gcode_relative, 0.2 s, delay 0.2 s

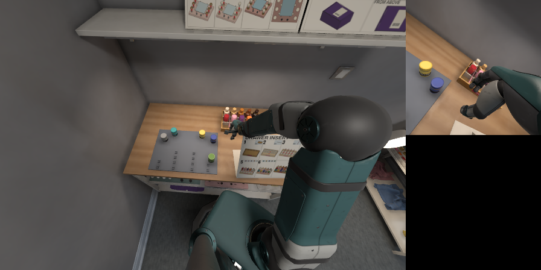R 443 320 178, -10 8 -99, 88 46 -5, 46, tips 15 16 124, 23 77 125, 7 77 125. Base. Head 35 58. Camera -4 213 850, 43 30 -85, 58 -82 0

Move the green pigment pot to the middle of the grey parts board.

G91 G1 X-42.0 Y10.8 Z-2.3 A-2.6 B-0.2 C8.1 S45.7
